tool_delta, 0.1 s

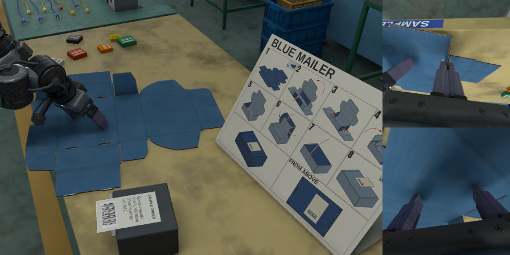R -278 619 861, 24 88 40, -86 0 50, 93. L -425 567 961, 50 86 12, -22 -1 98, 3. Base. Camera 1489, 0 60 80, 100 0 0

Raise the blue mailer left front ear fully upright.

R509504508499502499501 L467500508500507499515 B500500500
